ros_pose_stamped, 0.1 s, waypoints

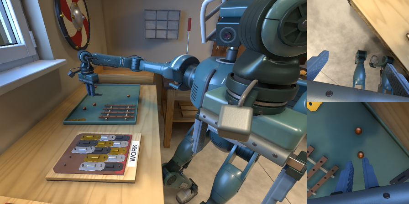R 439 -542 92, 0 0 -100, 42 -91 0, 19. L 415 243 250, 0 0 -100, 0 -100 0, 110. Base. Camera 613 307 455, -52 -72 -46, -82 58 2
right_pose: {position: {x: 0.4393, y: -0.5417, z: 0.0919}, orientation: {x: -0.977, y: -0.213, z: -0.001, w: 0.002}}
right_gripper: {position: 0.0187}
left_pose: {position: {x: 0.4147, y: 0.2430, z: 0.2503}, orientation: {x: 1.000, y: 0.000, z: 0.000, w: 0.001}}
left_gripper: {position: 0.1100}
base: {forward: 0.0000, left: 0.0000, turn_left: 0.000}

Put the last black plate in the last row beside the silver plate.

right_pose: {position: {x: 0.4178, y: -0.5982, z: 0.0919}, orientation: {x: -0.998, y: -0.057, z: -0.001, w: 0.003}}
left_pose: {position: {x: 0.4147, y: 0.2429, z: 0.2503}, orientation: {x: 1.000, y: 0.001, z: 0.000, w: 0.001}}
base: {forward: -0.0005, left: -0.0005, turn_left: -0.001}
